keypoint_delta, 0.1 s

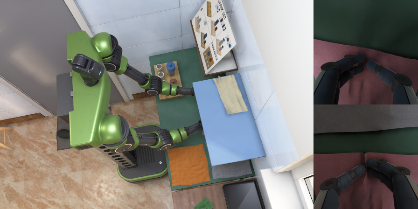R 203 1810 554, -3 100 -1, -99 -3 -13, 4, tips 0 -9 142, 12 10 144, -12 14 145. L 179 1811 746, -1 100 0, 99 1 12, 3, tips 0 10 143, 12 -10 144, -12 -10 144. Base. Camera 1825, -12 91 39, 99 13 0

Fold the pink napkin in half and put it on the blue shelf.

R501501500496500500504500501t500501500i500500500m500493499 L498502500517500502482500497t500508503i500490504m500489505 B500500500
